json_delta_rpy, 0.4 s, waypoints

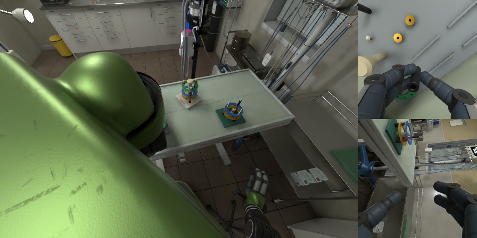R 407 -71 198, 90 40 -17, 16 7 99, 49, tips 0 -34 145, 12 33 146, -12 33 146. L 260 647 147, -7 -1 -100, 95 31 -7, 4, tips 0 11 145, 12 -9 147, -12 -11 146. Base. Head 52 57. Camera 74 57 812, 34 43 -84, 79 -62 0

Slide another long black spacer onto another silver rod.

{"right": {"position": {"x": 0.2, "y": -0.3, "z": -0.1}, "rotation": {"roll": 0.1, "pitch": 0.0, "yaw": 0.0}, "thumb": {"thumb_x": 0.0, "thumb_y": -0.3, "thumb_z": 0.0}, "index": {"index_x": 0.0, "index_y": 0.3, "index_z": 0.0}, "middle": {"middle_x": 0.0, "middle_y": 0.3, "middle_z": 0.0}}, "left": {"position": {"x": 113.8, "y": -112.9, "z": 27.6}, "rotation": {"roll": 0.0, "pitch": -0.2, "yaw": -18.2}, "grip": 0.00, "thumb": {"thumb_x": 0.0, "thumb_y": -4.8, "thumb_z": -1.7}, "index": {"index_x": 0.0, "index_y": 4.9, "index_z": -2.0}, "middle": {"middle_x": 0.0, "middle_y": 2.1, "middle_z": -0.9}}, "base": {"forward": 0.0, "left": -0.1, "turn_left": 0.0}}
